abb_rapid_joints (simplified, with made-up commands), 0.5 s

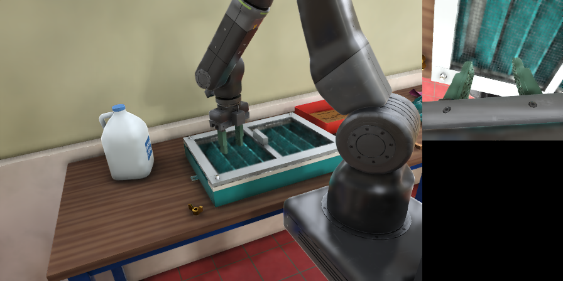R joints -34 33 110 -1 37 13, 407 151 130, 1 0 -100, 37 -93 1, 52. Torso joints 448. Base. Camera -301 420 533, 86 -25 -45, -33 -94 -9
MoveAbsJ [-33.7,32.8,109.6,-0.6,37.4,12.7], v10, fine, tool0;
g_MoveTo 51.7;
Set_torso [448.1];
Set_base [0.0,0.0,0.0];

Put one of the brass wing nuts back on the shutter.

MoveAbsJ [-54.2,34.1,108.0,-0.3,37.6,13.9], v300, fine, tool0;
Set_base [0.0,0.1,0.0];
